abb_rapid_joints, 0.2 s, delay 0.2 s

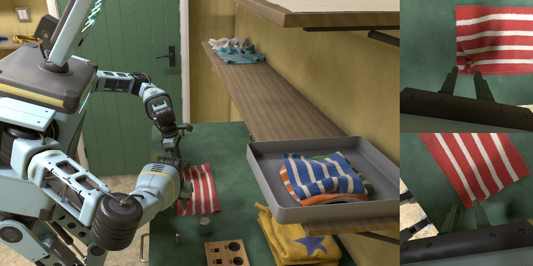R joints 90 44 -92 113 -111 63 2, 440 -125 841, 11 29 -95, 94 -35 0, 29. L joints 90 42 -90 115 -122 78 62, 453 157 851, 22 -6 -97, -25 -97 0, 34. Torso joints 453. Base. Camera 411 -1012 1600, 10 88 -47, 99 -12 0
T_ROB_R: MoveAbsJ [90.2,43.8,-91.9,112.8,-111.0,63.1,1.7], vmax, fine, tool0;
T_ROB_R: g_MoveTo 29.0;
T_ROB_L: MoveAbsJ [89.9,42.2,-89.6,115.3,-121.6,77.9,61.6], vmax, fine, tool0;
T_ROB_L: g_MoveTo 34.0;
Set_torso [452.9];
Set_base [0.0,0.0,0.0];

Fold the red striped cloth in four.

T_ROB_R: MoveAbsJ [90.4,45.1,-90.0,117.7,-116.2,65.1,17.8], vmax, fine, tool0;
T_ROB_L: MoveAbsJ [92.8,40.9,-88.2,114.2,-115.8,81.7,61.7], vmax, fine, tool0;
Set_base [0.1,0.2,0.0];
